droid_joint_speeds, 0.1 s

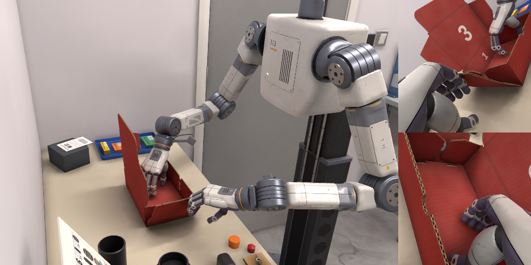R joints 11 26 -31 98 37 -58 -17, 484 -121 17, 1 -1 -100, 70 71 0, 53, tips 15 12 124, 21 81 125, 4 81 125, -13 81 122, -28 83 109. L joints -18 20 -2 116 63 -46 -50, 425 155 93, 33 -32 -89, -63 62 -46, 35, tips 15 -21 124, 21 -71 125, 4 -72 125, -12 -73 122, -28 -74 109. Torso joints 791. Base. Camera 754 904 710, -34 -84 -41, -93 36 4

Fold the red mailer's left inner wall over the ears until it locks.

[0.00, 0.00, 0.00, -0.01, 0.00, 0.01, -0.01, 0.45, 0.000, 0.000, 0.000, 0.000, 0.000, 0.000, 0.000, 0.000, 0.000, 0.000, 0.000, 0.000, 0.000, 0.000, 0.000, 0.32, 0.04, -0.21, 0.01, -0.07, -0.32, 0.15, 0.62, 0.000, 0.000, 0.000, 0.000, 0.000, 0.000, 0.000, 0.000, 0.000, 0.000, 0.000, 0.000, 0.000, 0.000, 0.000, 0.003, 0.000, 0.000, 0.00]
